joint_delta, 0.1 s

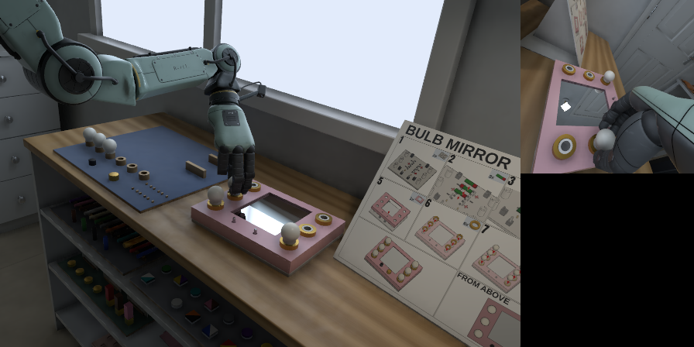R joints 2 26 67 -34 -110 111, 592 -135 77, 0 0 -100, -51 -86 0, 33, tips 19 28 149, 31 81 151, 7 81 150, -13 50 69. Torso joints 693. Base. Camera -21 -716 498, 69 58 -43, 67 -74 9

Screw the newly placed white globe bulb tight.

R500500500500500500509t501497500i499507499m500505500r500498507
